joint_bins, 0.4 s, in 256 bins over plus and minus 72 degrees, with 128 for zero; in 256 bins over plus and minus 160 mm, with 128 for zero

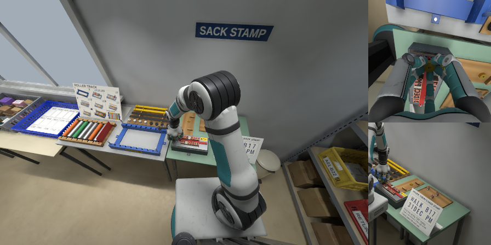R joints -28 32 114 0 35 84, 484 229 94, 0 0 -100, 57 -82 0, 22, tips 0 -19 146, 17 -7 147, 10 15 146, -10 16 147, -18 -5 146. Torso joints 730. Base. Camera 18 185 851, 62 -2 -78, -3 -100 0

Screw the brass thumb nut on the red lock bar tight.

128 128 128 128 128 208 11 128 128 128 129 129 128 128 128 128 127 127 127 128 128 128 128 128 128 128
